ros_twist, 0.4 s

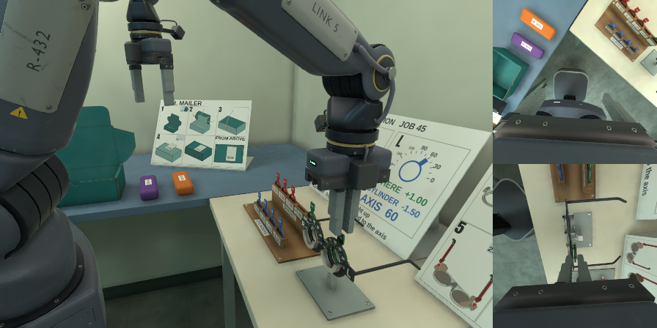R 411 -469 155, 0 0 -100, 84 -54 0, 10. L 377 -28 327, 0 0 -100, 0 -100 0, 110. Base. Camera 25 -614 383, 71 63 -31, 66 -75 -1

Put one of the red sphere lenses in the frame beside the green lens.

right_twist: {linear: {x: 0.115, y: 0.132, z: 0.026}, angular: {x: 0.00, y: 0.00, z: 0.00}}
right_gripper: {position: 0.020}
left_twist: {linear: {x: 0.000, y: 0.000, z: 0.000}, angular: {x: 0.00, y: 0.00, z: 0.00}}
left_gripper: {position: 0.110}
cmd_vel: {linear: {x: 0.000, y: 0.000}, angular: {z: 0.000}}
